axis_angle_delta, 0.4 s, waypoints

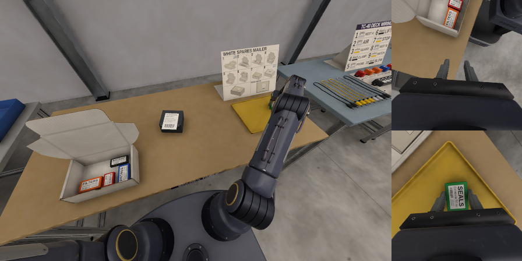R 512 -725 22, 30 -23 -93, -61 -79 0, 52. L 254 514 197, 8 -33 -94, -97 -24 0, 36. Base. Head -18 52. Camera 43 -24 598, 58 -19 -79, -31 -95 0

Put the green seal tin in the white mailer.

right position: 0.0 0.0 4.1; rotation: -0.11 0.98 0.14 0.1; gripper: 4.9
left position: 0.0 0.0 0.0
base: 0.0 0.0 0.0
